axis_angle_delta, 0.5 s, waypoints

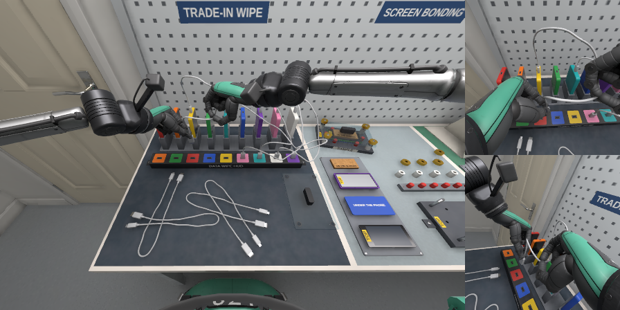R 492 54 218, 4 48 -88, 67 64 38, 0, tips 17 38 107, 19 51 108, 7 45 63, -10 43 56, -22 42 51. L 501 133 161, 12 -56 -82, -97 -26 3, 0, tips 15 -39 125, 17 -53 126, 6 -44 67, -10 -41 60, -22 -40 54. Base. Head 0 43. Camera 118 0 489, 67 0 -74, 0 -100 0

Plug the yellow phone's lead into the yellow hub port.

right position: 0.5 -8.3 -6.6; rotation: 0.17 -0.71 0.69 7.7; gripper: 0.0; thumb: 0.1 0.7 -0.4; index: 0.1 -0.6 -0.4; middle: 0.0 0.0 0.1; ring: 0.0 0.0 0.0; little: 0.0 0.0 0.0
left position: 0.8 -6.6 -4.4; rotation: -0.12 0.37 -0.92 9.0; thumb: 0.0 -0.9 -0.3; index: 0.1 0.9 -0.3; middle: 0.0 0.0 0.0; ring: 0.0 0.0 0.0; little: 0.0 0.0 0.0
base: 0.0 0.0 0.0
